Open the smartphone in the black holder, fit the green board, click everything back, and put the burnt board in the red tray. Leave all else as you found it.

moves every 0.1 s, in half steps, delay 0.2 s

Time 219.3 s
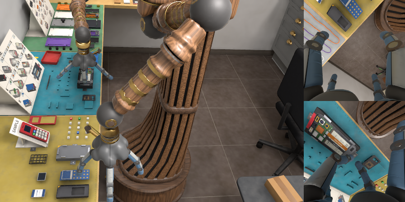C540 R425757599500600500509500400013t500484679i644500660m500516678r354500658e407673701 L477725421500600500491500600195t500610679i610500679m500390679r390500679e541575443

R526502435
R522504447
R515506464
R511510478
hold
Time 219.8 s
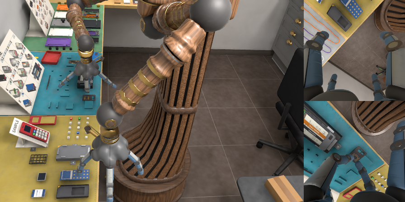C540 R431758580500600501509501400013t500484679i644500660m500516678r354500658e403680681 L477725421500600500491500600195t500610679i610500679m500390679r390500679e541575443

hold
hold
hold
hold
hold
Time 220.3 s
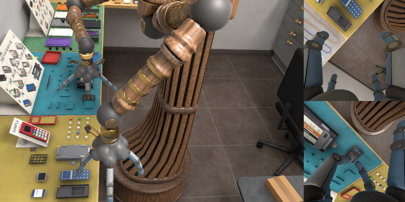C540 R432759578500600500509500400013t500484679i644500660m500516678r354500658e403681677 L477725421500600500491500600195t500610679i610500679m500390679r390500679e541575443

hold
R502506502t500494500m500506501
R502514502t500488500m500512501e500500498
R500522502t500488500m500512500
R500526502
R502526502
R502522502
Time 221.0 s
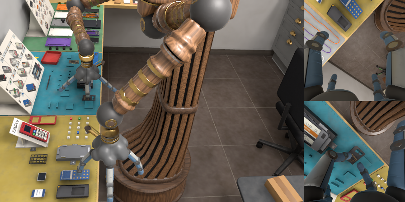C540 R432763578500600500510500400034t500473679i644500660m500526679r354500658e403682677 L477725421500600500491500600195t500610679i610500679m500390679r390500679e541575443

R502518502
R502512502
hold
hold
Rt500503500i502500498m500498501
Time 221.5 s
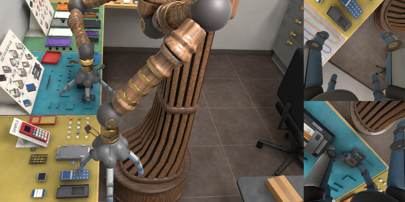C540 R432768578500600500509500400038t500471679i644500660m500529678r354500658e405684677 L477725421500600500491500600195t500610679i610500679m500390679r390500679e541575443

Rt500505500m500496501
Rt500505500
Rt500505500m500494500
Rt500502499m500496498
Rt500507496i501500499m500488494r504500504
Rt500512493i497500503m500481489r507500506
Rt500514492i493500506m500478488r508500506
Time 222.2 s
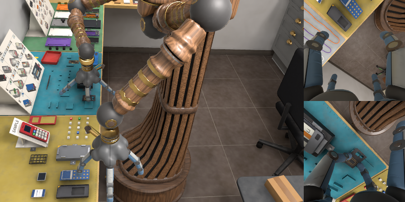C540 R432767577500600500509500400032t500475680i643500661m500527680r354500658e405684678 L477725421500600500491500600195t500610679i610500679m500390679r390500679e541575443

Ri491500507r508500506
Ri492500506r508500506
Ri494500505r508500505
Ri496500503r508500505
R500498504i497500502r508500505
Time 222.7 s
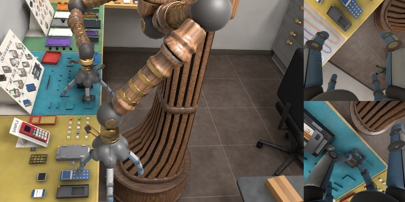C540 R432767577500600500509500400032t500475679i634500668m500527679r364500666e405684678 L477725421500600500491500600195t500610679i610500679m500390679r390500679e541575443

R500494504r508500505
R502486502r509500505
R504478502
R502472502i498500501r506500503
R498466510
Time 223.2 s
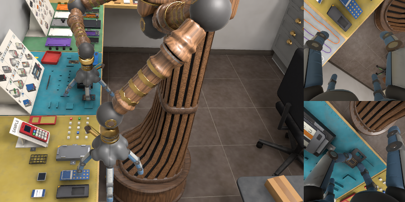C540 R432767578500600500509500400032t500475679i629500671m500527679r376500673e404684678 L477725421500600500491500600195t500610679i610500679m500390679r390500679e541575443

R497462524i498500501r504500502
R492466550i497500502e498470550
R484478579e508468578
R481490595e521470597
R481496601e529470603
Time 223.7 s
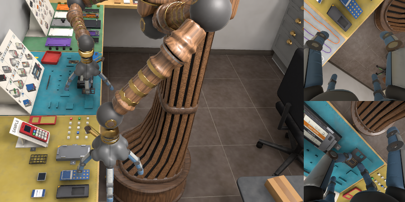C540 R431757583500600500510500400032t500475679i627500672m500527679r384500677e403679684 L477725420500600500491500600195t500610679i610500679m500390679r390500679e541575443

R481498603i501500499e535466603
R479500603e541462603
R479500603e547460599
R481500599i498500501e549458591
R483498589
